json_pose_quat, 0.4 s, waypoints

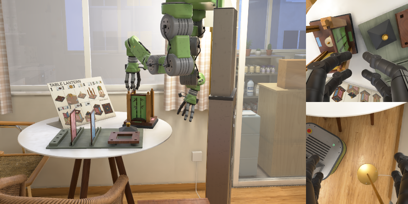R 158 -364 767, 30 18 -94, 52 -86 0, 126, tips 18 -74 147, 18 74 147, -18 74 147, -18 -74 147. L 413 -112 983, 3 -3 -100, 9 100 -3, 18, tips 19 17 147, 18 -17 147, -18 -17 147, -18 17 147. Base. Camera -265 1619 1295, 30 -93 -21, -95 -30 0
{"right": {"position": [0.158, -0.364, 0.767], "rotation": [0.046, -0.948, -0.265, -0.170], "gripper": 0.126, "thumb": [0.018, -0.074, 0.147], "index": [0.018, 0.074, 0.147], "middle": [-0.018, 0.074, 0.147], "ring": [-0.018, -0.074, 0.147]}, "left": {"position": [0.413, -0.112, 0.983], "rotation": [0.015, 0.042, 0.999, -0.014], "gripper": 0.018, "thumb": [0.019, 0.017, 0.147], "index": [0.018, -0.017, 0.147], "middle": [-0.018, -0.017, 0.147], "ring": [-0.018, 0.017, 0.147]}, "base": [0.000, 0.000, 0.000]}

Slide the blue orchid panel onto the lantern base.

{"left": {"position": [0.450, 0.008, 0.972], "rotation": [0.047, 0.259, 0.965, -0.018], "thumb": [0.019, 0.017, 0.146]}}
